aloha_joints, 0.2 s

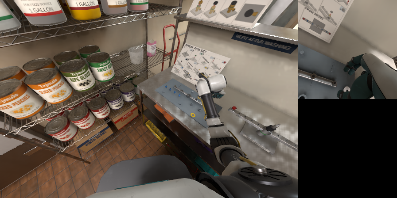R joints 22 30 94 -3 -97 60, 483 -492 1001, 2 1 -100, 39 -92 0, 46, tips 15 16 125, 24 78 125, 6 77 125, -10 40 66, -21 39 60. Torso joints 425. Base. Camera 78 -11 1524, 65 -8 -76, -13 -99 0
[0.382, 0.526, 1.642, -0.051, -1.697, 1.045, 0.48, 0.015, 0.016, 0.125, 0.024, 0.078, 0.125, 0.006, 0.077, 0.125, -0.010, 0.040, 0.066, -0.021, 0.039, 0.060, 0.425, 0.000, 0.000, 0.000]

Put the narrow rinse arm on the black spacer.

[0.369, 0.543, 1.652, -0.031, -1.694, 1.055, 0.48, 0.015, 0.016, 0.124, 0.024, 0.078, 0.125, 0.006, 0.077, 0.125, -0.010, 0.040, 0.066, -0.020, 0.039, 0.059, 0.425, 0.013, 0.011, 0.021]
